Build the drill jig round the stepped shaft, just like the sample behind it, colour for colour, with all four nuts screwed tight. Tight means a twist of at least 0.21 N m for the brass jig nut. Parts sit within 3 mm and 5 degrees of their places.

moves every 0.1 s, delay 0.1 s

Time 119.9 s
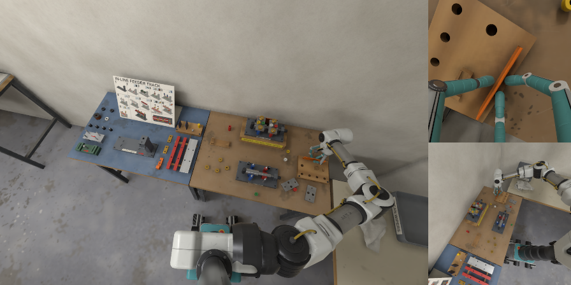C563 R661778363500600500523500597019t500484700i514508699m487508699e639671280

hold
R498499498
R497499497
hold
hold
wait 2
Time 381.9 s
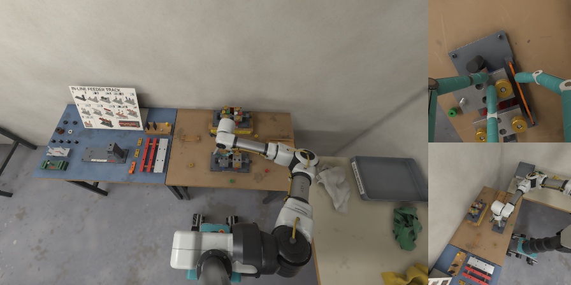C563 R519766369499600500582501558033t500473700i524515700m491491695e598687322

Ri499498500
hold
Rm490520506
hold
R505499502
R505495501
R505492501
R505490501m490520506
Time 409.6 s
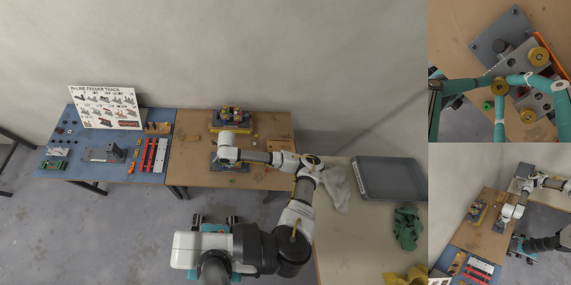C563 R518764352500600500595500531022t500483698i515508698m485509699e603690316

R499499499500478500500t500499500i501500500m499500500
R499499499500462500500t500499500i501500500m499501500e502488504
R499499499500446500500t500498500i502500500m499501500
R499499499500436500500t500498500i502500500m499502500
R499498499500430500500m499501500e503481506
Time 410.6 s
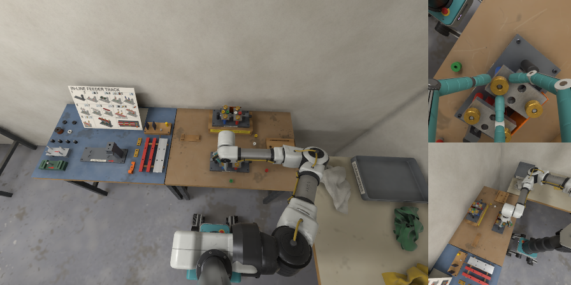C563 R518764352500600500471500596033t500477699i520512699m480511699e603677321

R499499499500427500500
R499499499500428500500m499500500e501483504
R499499499500428500500
R499499499500428499500
R499499499500427500500
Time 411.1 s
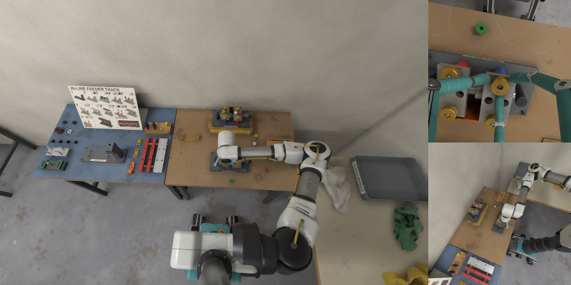C563 R518764352500600500402500520035t500477699i521512700m479511699e603671323

R499498499500427500500e498485504
R499499499500427500500
R499498499500428499500
R499499499500428499500e497485504
R499498499500428500500
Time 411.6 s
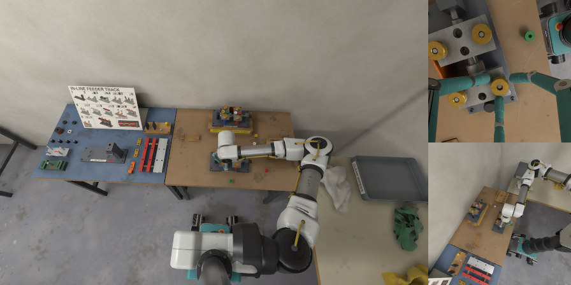C563 R518764351500600500437500423035t500477699i521512700m479512699e601664325

R499499499500427500500
R499499499500427500500t500499500e497486503
R499499499500427500500
R499499499500427500500
R499499499500428500500e496486503
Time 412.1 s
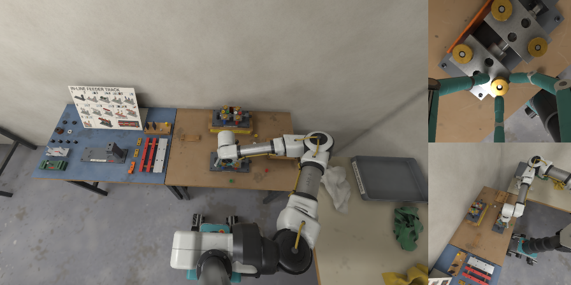C563 R518764351500600500539500408035t500476699i521512700m479512699e600658327

R499499499500432500500
R499499499500452500500
R499499499500474500500
hold
hold
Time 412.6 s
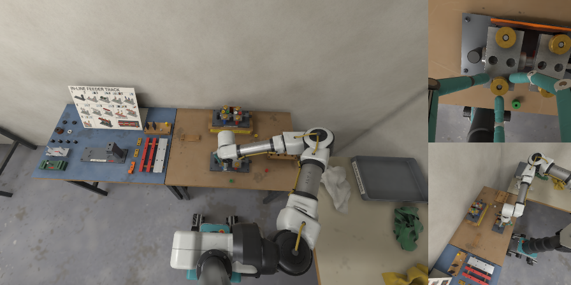C563 R518764351500600500591500459035t500476699i521512700m479512699e599655328

hold
Rt500503500i497498500m502499500
R499499499500501500500t500505500i495497500m504498500
Rt500505500m504498500
Rt500505500i497498500m504498500
R499499499500501500500t500503499i495497498m504498499
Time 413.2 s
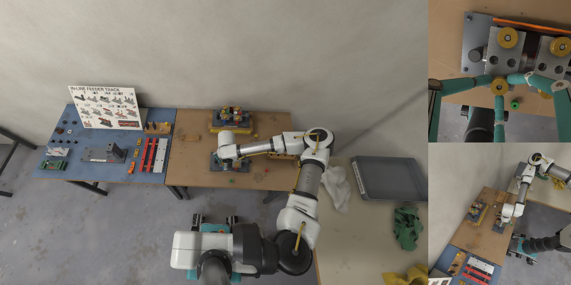C563 R518764351500600500591500459026t500480700i517509700m483510699e599655327

R499499499500502500500t500507498i489494496m509495497
R499499499500505500500t500510496i485492494m513493495
R499499499501510499500t500511496m513492495
R499499499501524499500
R499498499500539500500i485492495m514491495
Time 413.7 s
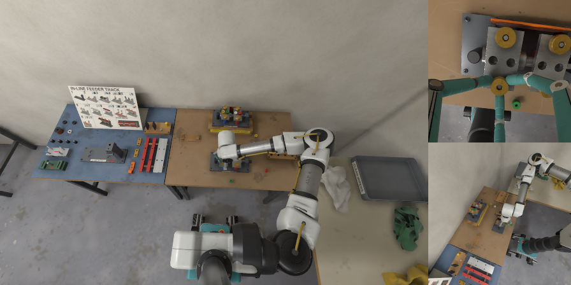C563 R518764351500600500588500452023t500482699i515508699m485509699e599656327

R499498499500555500500i484491494e505508497
R499499499500564500500t500511497m515491494
R499499499500570500500t500512496i483491494
R499499499500572500500m516490494
R499498499501572500500i482490493e504514496
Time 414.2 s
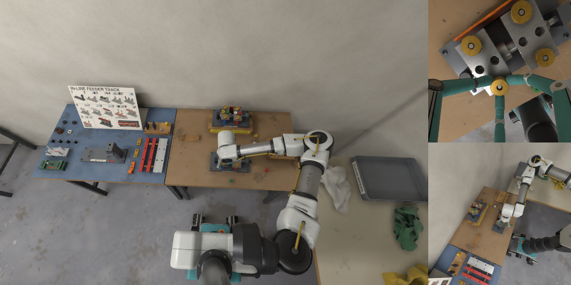C563 R518764351500600500521500402022t500482698i515508699m485509699e601661326

R499499499500572500500t500514496i480489492m518488493
R499498499500572500500t500516495i478488491m520487492
R499499499500572500500e503513496
R499499499500572500500
R499499499500572499500
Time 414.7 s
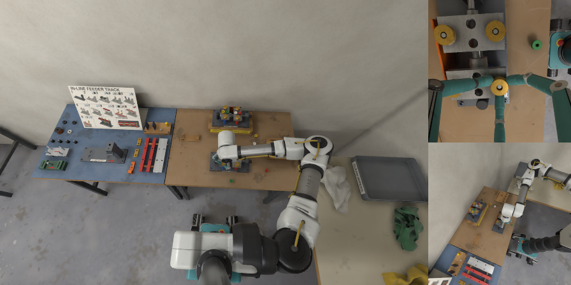C563 R518764351500600500424500435022t500483698i515508699m485509699e602667324

R499498499500572500500
R499499499500572500500e503514495
R499499499501572500500
R499498499500572500500
R499499499500573500500
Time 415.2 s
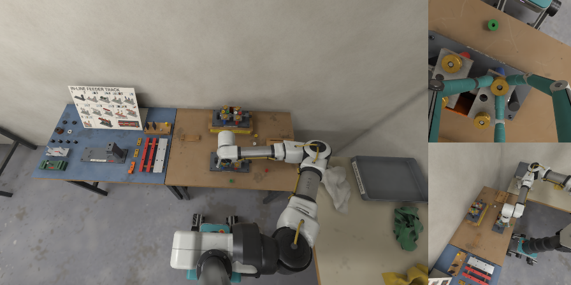C563 R518764351500600500406500535022t500483698i515508699m485509699e603673322

R499499499500573500500e503515494
R499499499500572500500
R499498499500572500500
R499499499500572500500
R499499499500572500500e501517493
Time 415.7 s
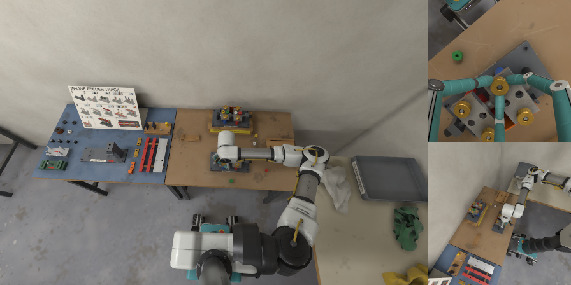C563 R518764351500600500487500599022t500483698i515508699m485509699e603681320

R499499499500572500500
R499499499500572499500e500515494
R499499499500572500500
R499498499500569500500
R499499499501549500500
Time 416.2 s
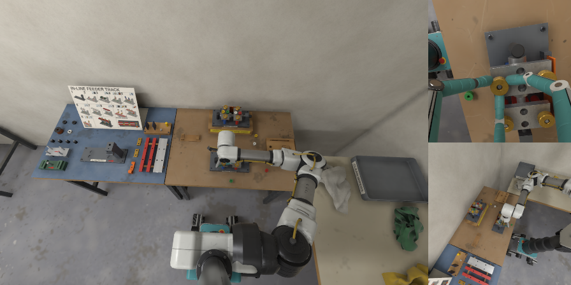C563 R518764351500600500580500559022t500483698i515508699m485509699e603688317

hold
R499498499500508499500
hold
hold
R499499499500497500500t500512497i483491494m515490494
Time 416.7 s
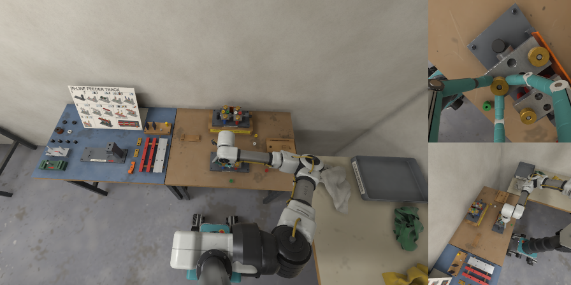C563 R518764351500600500595500530022t500483698i515508699m485509699e602690316

R499499499500492500500t500504499i494497498m505497498e503494501
R499499499500477500500t500499500i501500500m500501500
R499499499500462500500t500499500i501500500m499501500
R499499499500446500500t500498500i502500500m499501500
R499499499500436500500t500498500i502501500m499501500e505482505
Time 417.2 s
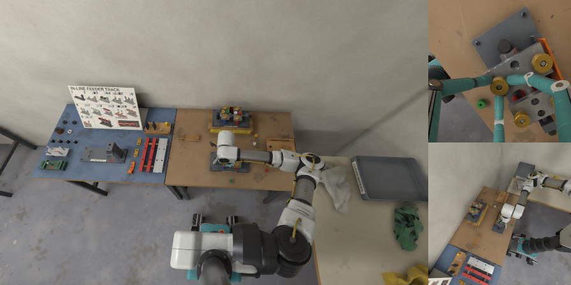C563 R518764352500600500582500557026t500481699i516510699m483509699e603687318

R499498499500430500500t500498500i502501500m498502500
R499498499500428500500i503501500
R499499499500427500500t500498500i503501500m498501500
R499499499500427500500i502501500m499501500e503481505
R500499499500428500500
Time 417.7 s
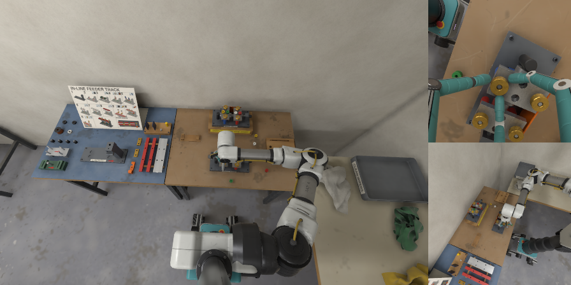C563 R518764352500600500492500600033t500477699i520511699m480511699e603680320

R499499499500428500500m499501500
R499499499500428499500
R499499499500427499500e499481506
R499498499500427499500
R499499499499427500500
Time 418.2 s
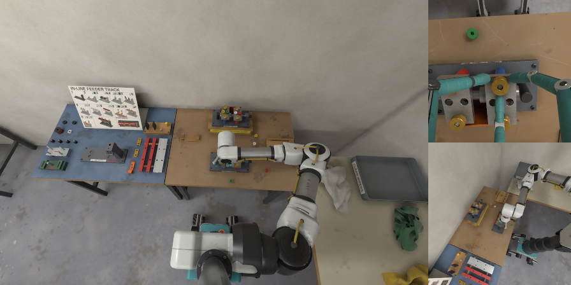C563 R518764352500600501408500540035t500477699i521512699m479512699e603672323

R499499499499427500500
R499499500500428500500
R499499499500428500500e498484504
R499499499500428500500
R499499499500427500500
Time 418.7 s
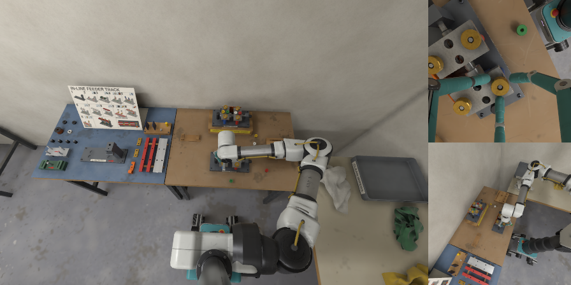C563 R518764351500600500422500438035t500477699i521512699m479512699e602665325

R499499499500427500500
R499499499500427500500e496484504
R499499499500428500500
R499499499501428500500
R499499499501428500500
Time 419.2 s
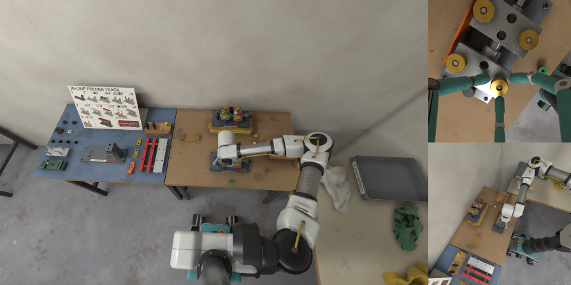C563 R518765352500600500518500402035t500477699i521512699m479512699e600659327

R499498499500427500500
R499498499500431499500e496486503
R499499499500451500500
R499499499500474500500
hold
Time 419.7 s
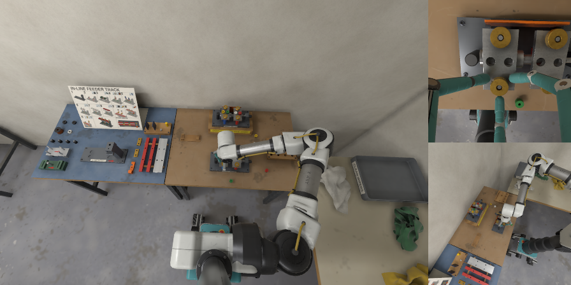C563 R518764352500600500590500456035t500477699i521512699m479512699e599655328

hold
hold
Rt500501500i498499500m502499500
R499499499500501500500t500504500i496498500m503498500
Rm503498500
R499499499500501500500t500503500i496498500m503498500
